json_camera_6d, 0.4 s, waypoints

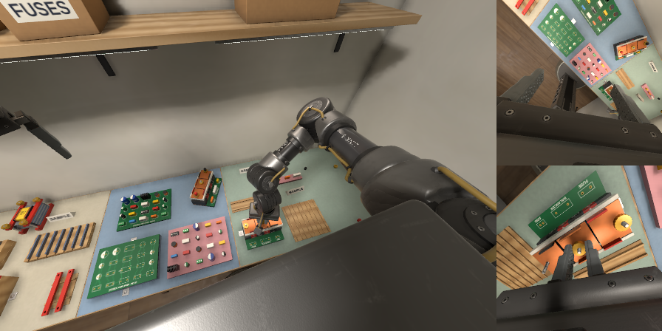R 60 233 701, 0 61 79, -100 -8 6, 20. L -400 10 294, 0 62 79, 64 -60 47, 110. Base. Head -20 52. Camera 796, 0 -62 -79
{"right": {"position": [0.060, 0.233, 0.701], "rotation": [-0.098, 0.785, -0.611, -0.995, -0.079, 0.059], "gripper": 0.020}, "left": {"position": [-0.400, 0.010, 0.294], "rotation": [-0.766, -0.506, 0.397, 0.643, -0.604, 0.471], "gripper": 0.110}, "base": [0.000, 0.000, 0.000], "head": [-0.350, 0.908]}

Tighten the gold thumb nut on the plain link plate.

{"right": {"position": [0.060, 0.233, 0.701], "rotation": [-0.849, 0.418, -0.324, -0.529, -0.670, 0.521], "gripper": 0.000}, "left": {"position": [-0.400, 0.010, 0.294], "rotation": [-0.766, -0.505, 0.399, 0.643, -0.605, 0.469], "gripper": 0.110}, "base": [0.000, 0.000, 0.000], "head": [-0.353, 0.907]}
